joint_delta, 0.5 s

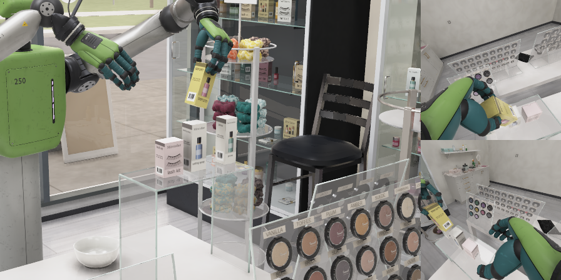R joints 98 43 -60 98 89 -76 66, 559 -89 563, -6 58 -81, 100 8 -1, 68, tips 15 5 125, 21 88 125, 4 88 125, -12 89 122, -27 91 109. L joints -49 138 71 83 114 -61 41, 614 158 564, -4 -36 -93, -99 12 0, 34, tips 15 -21 124, 24 -70 126, 6 -71 125, -10 -43 56, -22 -42 51. Camera 1708 -1203 822, -60 76 -25, 78 62 2

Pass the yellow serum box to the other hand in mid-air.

R419537529580496651643501t500500500i500500500m500500500r500501500l500501500 L481405519586570604590485t502478494i499511498m499510497r500500500l501501501
